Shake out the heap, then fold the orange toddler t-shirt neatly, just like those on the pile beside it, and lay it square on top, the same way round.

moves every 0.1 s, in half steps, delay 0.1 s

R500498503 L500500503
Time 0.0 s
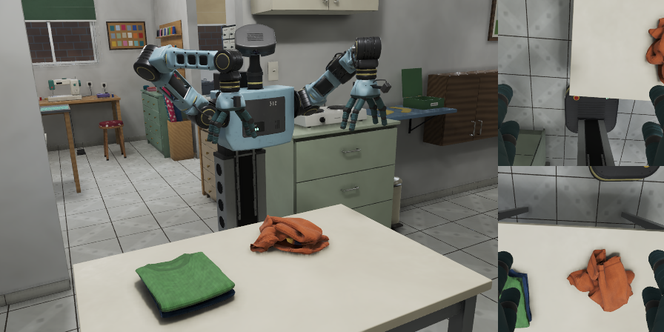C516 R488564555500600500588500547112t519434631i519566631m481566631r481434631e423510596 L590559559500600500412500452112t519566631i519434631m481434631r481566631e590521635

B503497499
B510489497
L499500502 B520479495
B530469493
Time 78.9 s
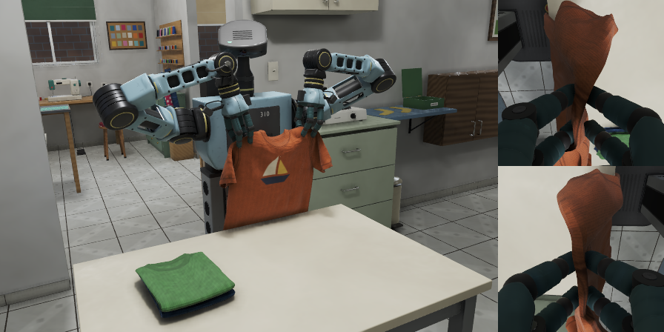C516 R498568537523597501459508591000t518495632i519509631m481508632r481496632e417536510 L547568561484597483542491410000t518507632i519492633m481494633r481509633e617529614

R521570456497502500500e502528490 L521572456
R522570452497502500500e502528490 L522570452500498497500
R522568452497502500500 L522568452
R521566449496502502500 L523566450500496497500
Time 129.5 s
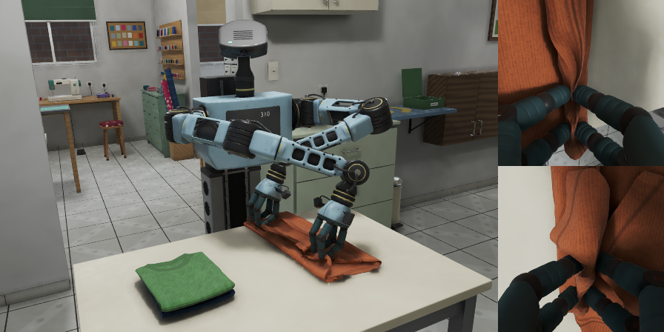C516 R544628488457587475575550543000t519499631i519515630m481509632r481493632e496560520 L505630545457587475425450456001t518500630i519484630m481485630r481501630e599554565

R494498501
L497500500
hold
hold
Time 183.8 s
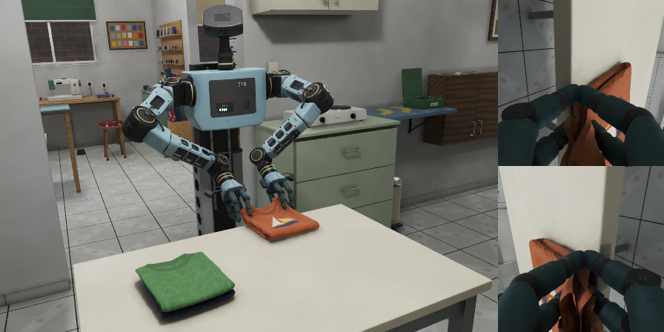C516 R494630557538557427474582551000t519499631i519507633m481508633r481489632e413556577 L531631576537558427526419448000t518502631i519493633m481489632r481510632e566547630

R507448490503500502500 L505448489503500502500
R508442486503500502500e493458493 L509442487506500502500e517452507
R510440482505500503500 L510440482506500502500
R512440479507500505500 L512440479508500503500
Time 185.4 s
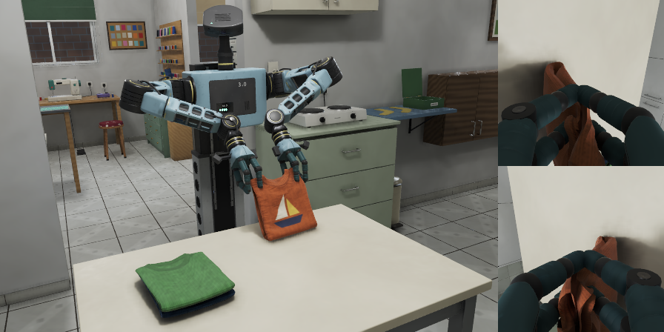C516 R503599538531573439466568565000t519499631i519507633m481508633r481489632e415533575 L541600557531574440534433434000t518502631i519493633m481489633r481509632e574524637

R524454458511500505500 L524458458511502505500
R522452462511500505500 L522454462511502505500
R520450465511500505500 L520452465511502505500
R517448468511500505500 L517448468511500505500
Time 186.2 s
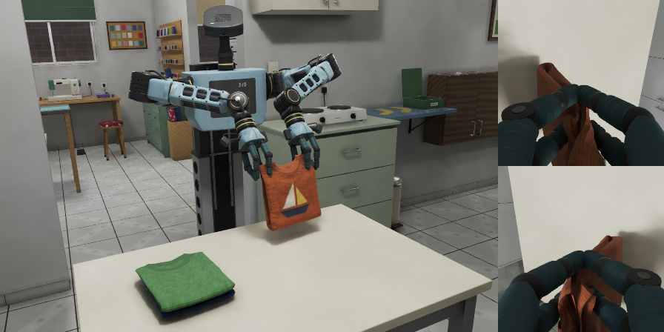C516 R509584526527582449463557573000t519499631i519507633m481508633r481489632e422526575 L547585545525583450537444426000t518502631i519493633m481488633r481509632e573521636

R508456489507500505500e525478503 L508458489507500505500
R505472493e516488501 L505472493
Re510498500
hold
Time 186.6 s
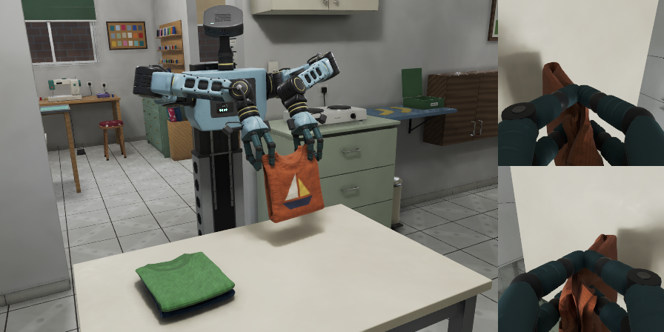C516 R511578524525584452461554575000t519499631i519507633m481508633r481489632e425524575 L548579543523585453539447424000t518502631i519493633m481488633r481509632e571520636

hold
hold
R499498504
hold
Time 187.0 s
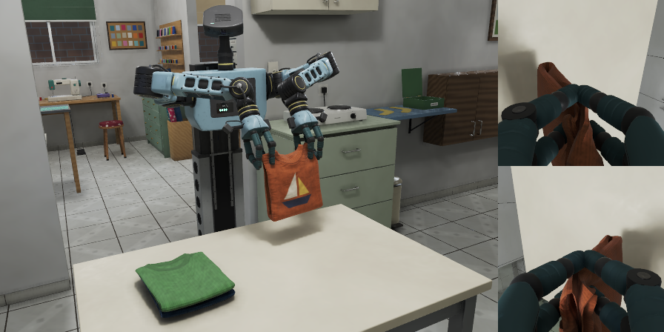C516 R511578524525584453461554575000t519499631i519507633m481508633r481489632e425524575 L548578543523585453539447424000t518502631i519493633m481488633r481509632e571520636

hold
hold
hold
hold
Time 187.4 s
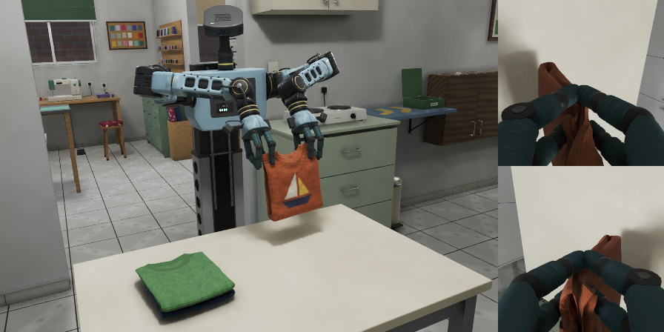C516 R511578524525584452462554575000t519499631i519507633m481508633r481489632e425524575 L548578543523585453539447424000t518502631i519493633m481488633r481509632e571520636

hold
hold
hold
hold
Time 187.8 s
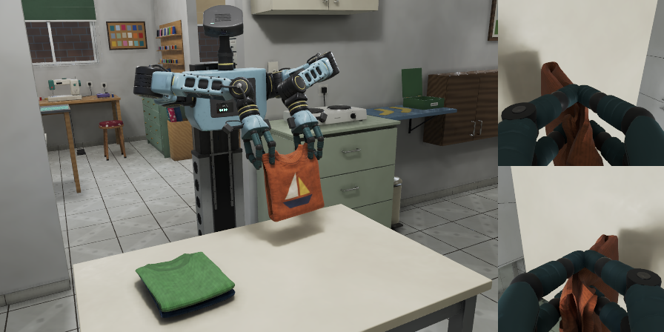C516 R511578524525584452462554575000t519499631i519507633m481508633r481489632e425524575 L548579543523585453539447424000t518502631i519493633m481488633r481509632e571520636

hold
hold
hold
hold
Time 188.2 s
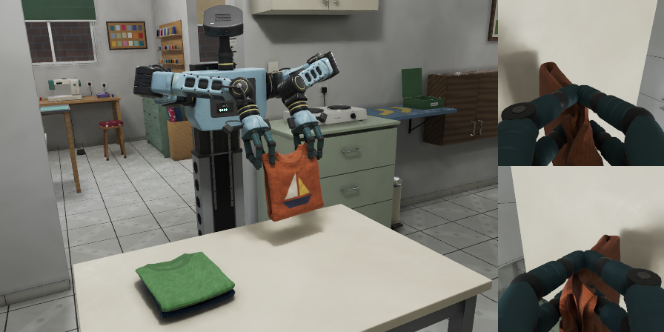C516 R511578524525584452462554575000t519499631i519507633m481508633r481489632e425524575 L548579543523585453539447424000t518502631i519493633m481488633r481509632e571520636

hold
hold
hold
hold
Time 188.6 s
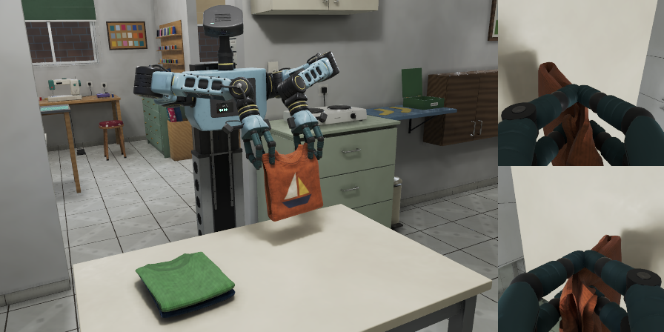C516 R511578524525584452462554575000t519499631i519507633m481508633r481489632e425524575 L548578543523585453539447424000t518502631i519493633m481488633r481509632e571520636

hold
hold
hold
hold
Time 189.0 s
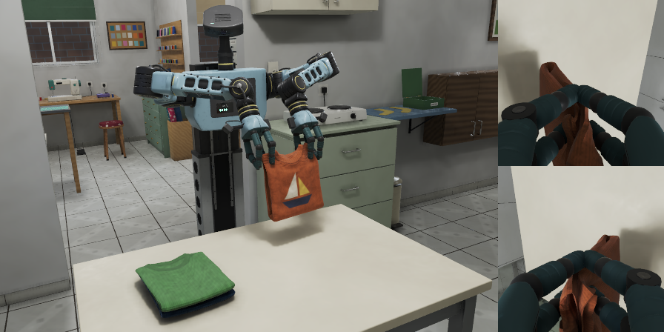C516 R511578524525584452462554575000t519499631i519507633m481508633r481489632e425524575 L548579543523585453539447424000t518502631i519493633m481488633r481509632e571520636

hold
hold
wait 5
B501498500
B504492501
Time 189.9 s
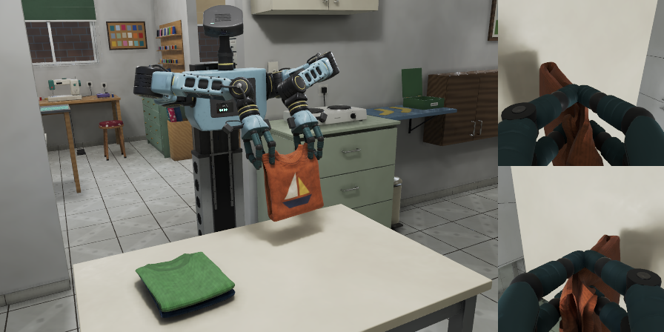C516 R511578524525584452462554575000t519499631i519507633m481508633r481489632e425524575 L548578543523585453539447424000t518502631i519493633m481488633r481509632e571520636

B508482501
B513473502
B517465502
B520458502
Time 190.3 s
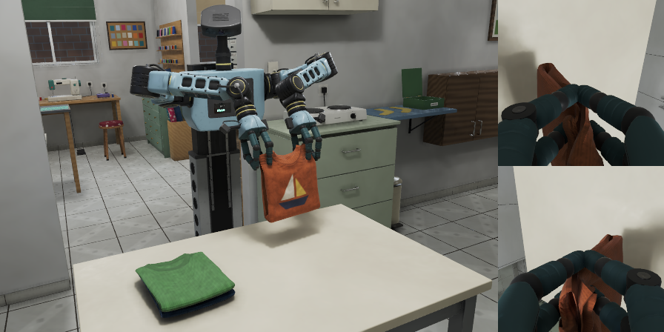C516 R506577518525584452461554575000t519499631i519507633m481508633r481489632e418524566 L544578537523585453539447425000t518502631i519493633m481488633r481509632e564520628

B523450502
B526445503
B528441504
B529437504
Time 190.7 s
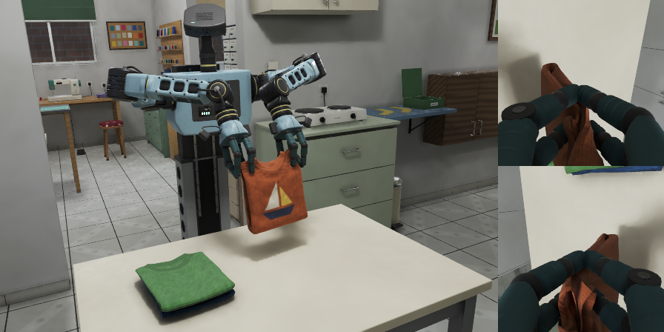C516 R492577500525584453461554575000t519499631i519507633m481508633r481489632e404524547 L530578519524585453540447425000t518502631i519493633m481488633r481509632e549520610

B531435504
B532434504
B531434504
B530435504
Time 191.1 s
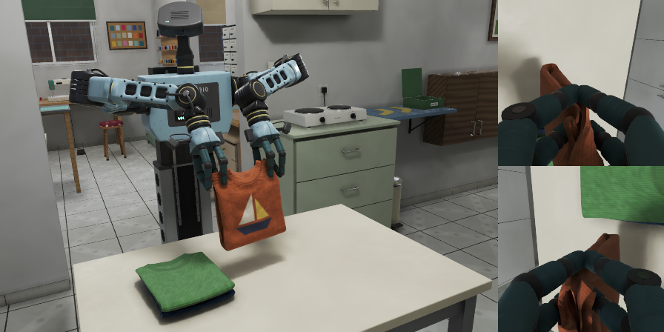C516 R475578477526584453460554574000t519499631i519507633m481508633r481489632e386524523 L512579497525585453540447425000t518502631i519493633m481488633r481509632e531520588

B529439504
B527443503
B524448503
B522454503
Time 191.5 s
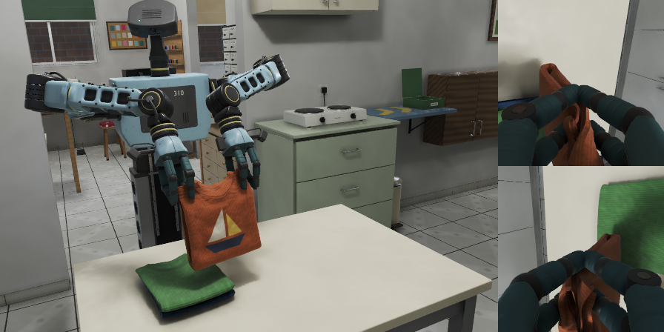C516 R459578456526584453459554574000t519499631i519507633m481508633r481489632e370524502 L496579476525585454541447426000t518502631i519493633m481488633r481509632e515520568

B519462502
B515469502
B510478501
B506486501
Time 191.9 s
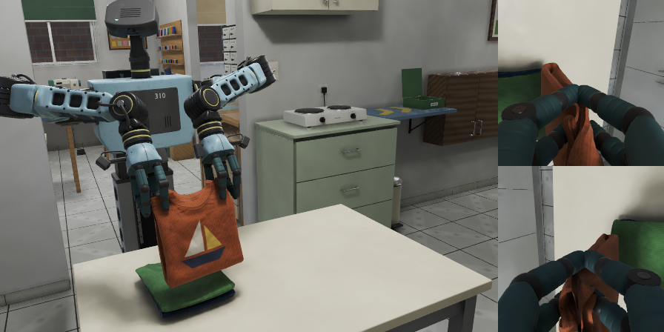C516 R450578443527584454459553574000t519499631i519507633m481508633r481489632e362524490 L487579463525585454542447426000t518502631i519493633m481488633r481509632e506520557

hold
hold
R502498504
hold
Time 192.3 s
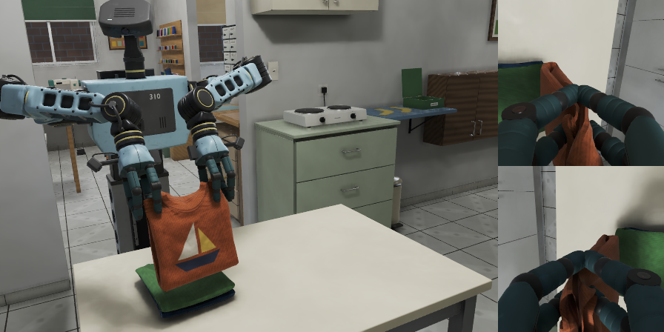C516 R449577442527584453458554573000t519499631i519507633m481508633r481489632e361524489 L486578462525585454542447426000t518502631i519493633m481488633r481509632e505520556

hold
hold
hold
hold
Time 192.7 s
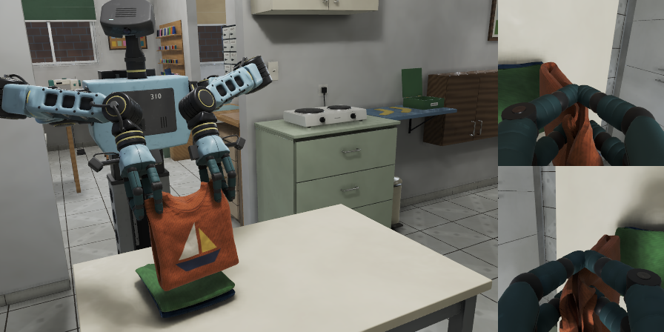C516 R449578441527584454458554574000t519499631i519507633m481508633r481489632e361524489 L486579462525585454542447426000t518502631i519493633m481488633r481509632e505520556

hold
hold
hold
hold
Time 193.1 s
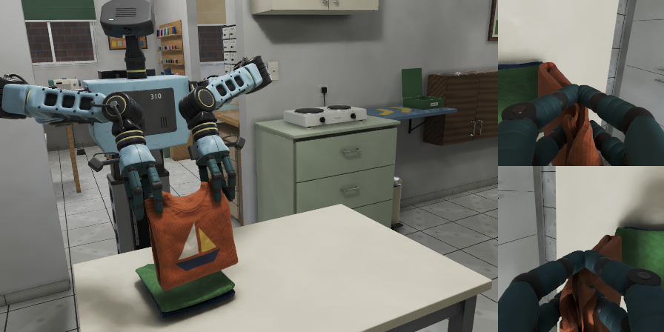C516 R449577441527584453458554573000t519499631i519507633m481508633r481489632e361524489 L486578462525585454542447426000t518502631i519493633m481488633r481509632e505520556

hold
hold
hold
hold
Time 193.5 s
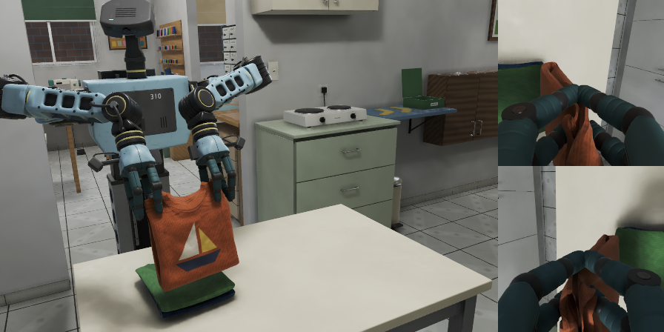C516 R449578441527584454458554574000t519499631i519507633m481508633r481489632e361524489 L486579462525585454542447426000t518502631i519493633m481488633r481509632e505520556

hold
hold
hold
hold
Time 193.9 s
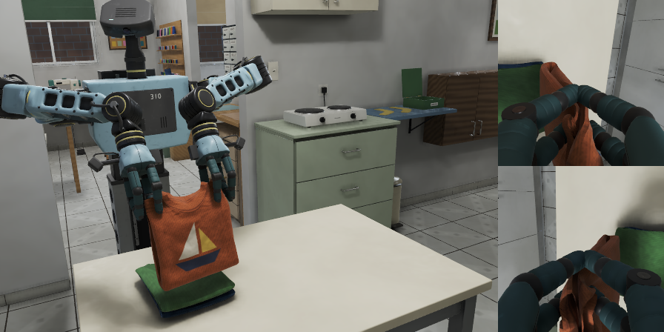C516 R449578441527584454458554574000t519499631i519507633m481508633r481489632e361524489 L486579462525585454542447426000t518502631i519493633m481488633r481509632e505520556

hold
hold
hold
hold
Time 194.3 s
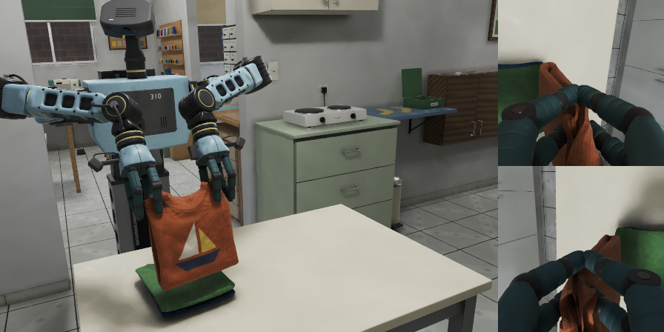C516 R449578441527584454458554574000t519499631i519507633m481508633r481489632e361524489 L486579462525585454542447426000t518502631i519493633m481488633r481509632e505520556

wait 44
R497506500 L497506500
R494514498 L494514498
R492524494 L493524495
R490532493 L492534494
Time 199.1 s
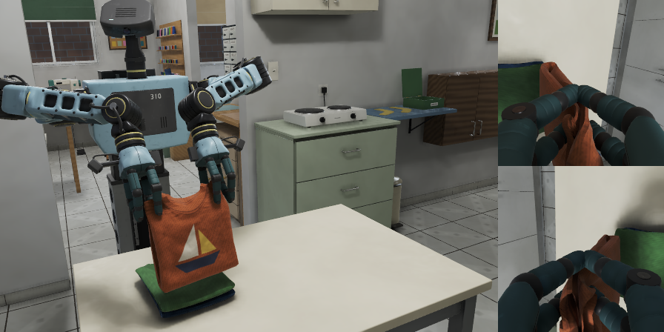C516 R448579441527584454458554574000t519499631i519507633m481508633r481489632e361525489 L485580461525585454542447426000t518502631i519493633m481488633r481509632e504521555

R492540494 L491540496
R492544497 L492544497
R496544499 L494544501498500499500
R497540505497500498500 L497540505497500498500
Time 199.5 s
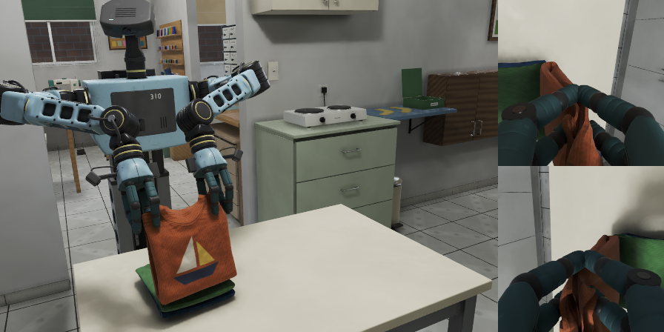C516 R447586439527584454458554574000t519499631i519507633m481508633r481489632e360528488 L484587460525585454542447426000t518502631i519493633m481488633r481509632e503524553

R494534513493500495500 L492534514492500497500
R488528524487500494500 L487528525489500495500
R482522536486500492500 L482522536486500492500
R476518544484500491500 L478518546484500491500
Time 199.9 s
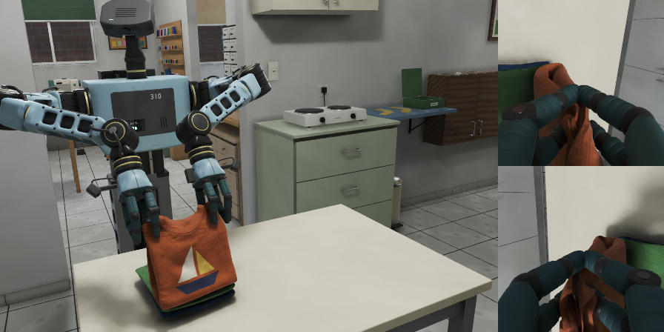C516 R446591442529581449460558571000t519499631i519507633m481508633r481489632e357530488 L482592463528582450540443429000t518502631i519493633m481488633r481509632e505525554

R477518547484500491500 L477518547484500491500
R478520546486500492500e469506503 L476518544486500492500
R480522542487500491500e476506503 L479520541486500492500
R481524541487500491500e479510502 L480524540486500492500
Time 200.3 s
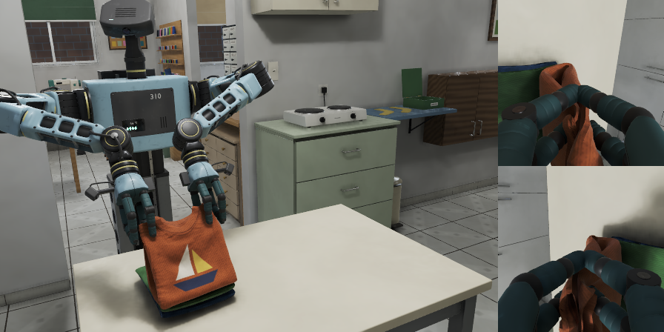C516 R442594449532575443463566565000t519499631i519507633m481508633r481489632e352531489 L479595469531576443538435434000t518502631i519493633m481489633r481509632e506524556

R481524538487500491500e482518502 L481526538487500491500
R481526538487500494500 L481528538489500492500
R482528536487500494500 L482528536489500492500e495508494
R483530535487500494500 L482528536487500494500e491508492
